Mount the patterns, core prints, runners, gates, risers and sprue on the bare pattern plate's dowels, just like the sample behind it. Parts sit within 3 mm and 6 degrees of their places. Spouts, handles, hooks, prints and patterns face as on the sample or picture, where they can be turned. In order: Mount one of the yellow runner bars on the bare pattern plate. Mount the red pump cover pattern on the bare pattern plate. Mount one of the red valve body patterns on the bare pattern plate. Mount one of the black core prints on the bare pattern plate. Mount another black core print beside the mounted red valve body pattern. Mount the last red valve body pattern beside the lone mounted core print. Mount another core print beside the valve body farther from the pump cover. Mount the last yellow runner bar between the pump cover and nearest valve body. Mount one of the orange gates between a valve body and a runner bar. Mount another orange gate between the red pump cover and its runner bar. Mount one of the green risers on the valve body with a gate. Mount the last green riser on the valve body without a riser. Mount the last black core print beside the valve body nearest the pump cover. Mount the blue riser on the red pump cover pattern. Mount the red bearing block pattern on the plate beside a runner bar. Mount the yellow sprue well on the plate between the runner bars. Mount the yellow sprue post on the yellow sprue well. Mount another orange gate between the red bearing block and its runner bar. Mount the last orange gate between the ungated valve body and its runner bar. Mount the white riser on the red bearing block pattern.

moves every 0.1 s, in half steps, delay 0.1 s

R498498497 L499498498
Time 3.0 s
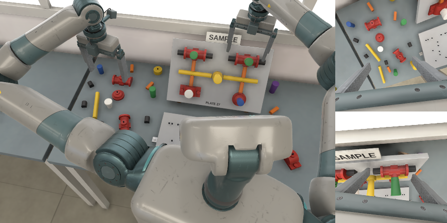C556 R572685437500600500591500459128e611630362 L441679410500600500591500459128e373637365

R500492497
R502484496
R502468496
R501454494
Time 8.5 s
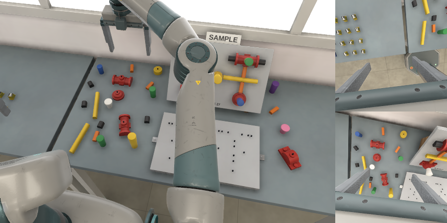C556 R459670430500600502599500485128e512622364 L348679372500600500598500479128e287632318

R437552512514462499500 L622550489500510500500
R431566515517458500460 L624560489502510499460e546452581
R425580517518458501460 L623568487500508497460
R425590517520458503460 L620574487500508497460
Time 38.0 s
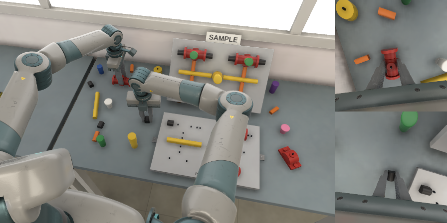C556 R471742400499600500600501493021e545666357 L439740457500600500481500402035e389652390

L499496496500500500490
L498496497500500500490
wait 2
L500498497
hold
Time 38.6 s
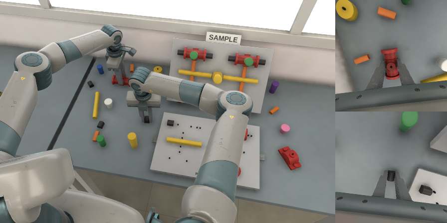C556 R471742400499600500600501493022e544666357 L439740457500600500481500402035e388652390

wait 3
R500486497 L500488497
R505474496 L500480497
R515450494500506500500 L499462496e507482502
R532432489500514500500 L502450493e506470501
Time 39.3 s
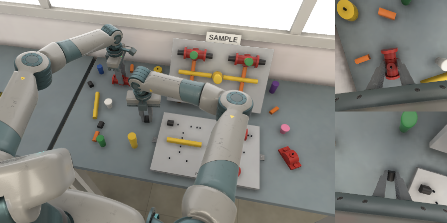C556 R471740400499600501600501493022e546664357 L439739457500600500481500402035e388651390

R555416484500526500500 L509438486
R574406479500536500500 L520432477
R592404476498542501500 L534434462
R601404474498546501500 L548440451
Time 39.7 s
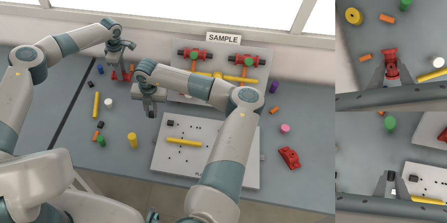C556 R480726398499600501597501478022e556656353 L441729455500600500481500402035e386643390

R604414472500548500500 L560454437
R606428471499548498500 L570466430e520474497
R606448471499548498500 L575482423e532480499
R607468472497548500500 L577490422
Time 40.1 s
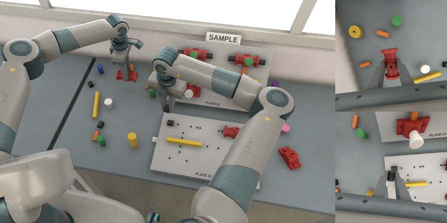C556 R498712393499600501587501452022e571650344 L452722445500600501481500402035e388637390

R607484472500550500500 L578496421
R607494472500550500500 L578498421
R606498471500550500500e565494434 L578498421499502498500
R606498471500548500500 L577498422e549494496
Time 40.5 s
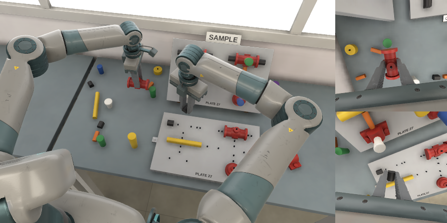C556 R517710389499600501570501428022e584649332 L465721432500600500481500402035e394636390

R604498472500548500500 L577496422
R604498472499548498500 L577494422
R604500472499550498500 L575500421
R604500472499550498500 L577500422
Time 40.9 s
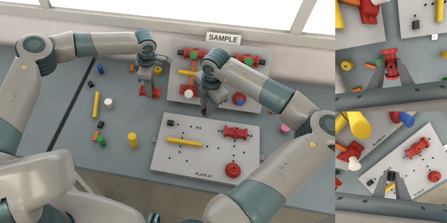C556 R535710385499600501547501412022e594647320 L479721419500600500481500402035e402634389

R604498472499550498500 L575498423e566498488
R604498472500548500500 L577498422
R604500472500548500500 L577496422500502500500
R604508472502548499500 L577498422
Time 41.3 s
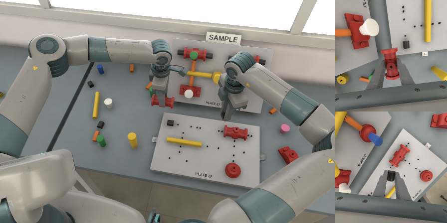C556 R553710380499600501519501402022e601648307 L493721406500600500481500402035e413634387

R602526473500548497500 L575500426
R599546475500546497500 L570506430e570506477
R584566479500540500500 L559518438
R564580482500532500500 L547532450
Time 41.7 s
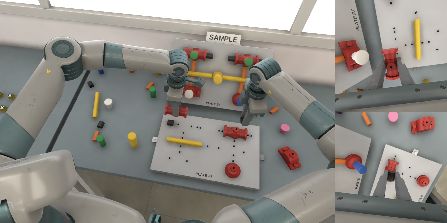C556 R570715376500600501491501400022e605650297 L506722394500600500480500402035e425634383

R540586487500520500500 L534544465
R520584493500510497500 L519548478
R508568497 L507542490
R499550498502502499500 L501532494
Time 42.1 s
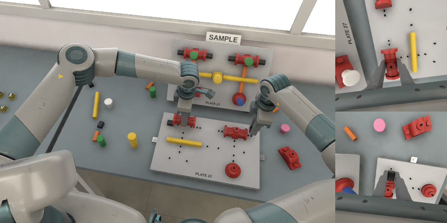C556 R578730375500600500480500402022e606655294 L512729389500600500480500402035e430639382

R497526500 L498518497
hold
hold
hold
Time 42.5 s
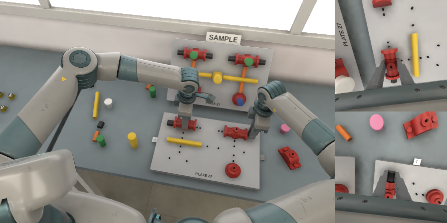C556 R578735375500600501479501402022e606657294 L512733388500600500480500402035e430641382

hold
R498498497
hold
L496496501
hold
R497498500
L496498498
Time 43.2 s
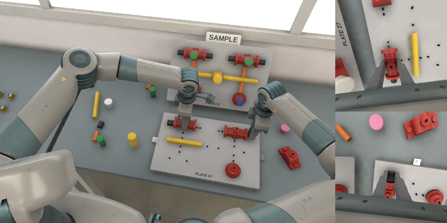C556 R578735374500600501479501402022e606657294 L511733389500600500480500402035e430641382

hold
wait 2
R494496499 L496498498
R493496500498500501500 L494500499
R493498500
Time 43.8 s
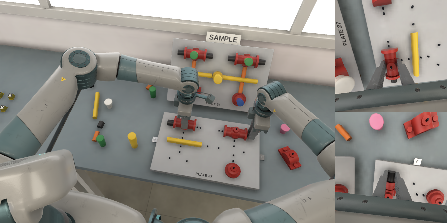C556 R577735375500600501479501402022e606657294 L511733389500600500480500402035e429641382

R494500499 L496500498
R496504498 L498504497
R498508497 L498510497
R499512498 L499514498
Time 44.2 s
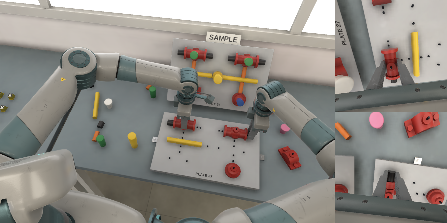C556 R577736375500600500479500402022e606657295 L511734389500600500480500402035e429642382

R499516498 L499518498
R497518500 L498524497
R499520498 L496528498500500500500e508516497
R499518498500500500500 L496524498
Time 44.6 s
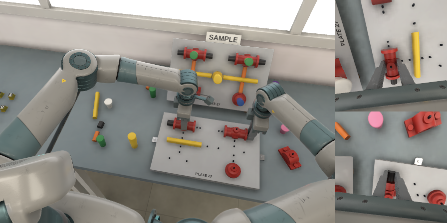C556 R577738375500600500479500402022e605658295 L511736389500600500480500402035e430643382

R499514498
R499508498 L496514498
R499504498 L496508498
L496506498
